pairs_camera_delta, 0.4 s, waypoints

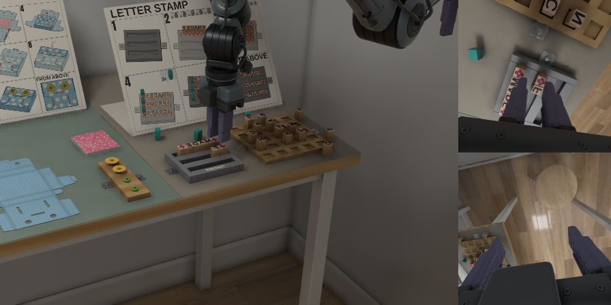R 471 -230 1519, -5 89 46, 51 42 -75, 94. L -22 -41 1656, -5 89 46, 68 37 -64, 24. Base. Camera 794, 5 -89 -46

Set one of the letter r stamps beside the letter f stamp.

R: position x=+0 y=+0 z=+0 | L: position x=+48 y=-32 z=+62 rotation rx=+2.3 ry=-36.9 rz=-18.8 | base forward=+0 left=+0 turn_left=+0.0
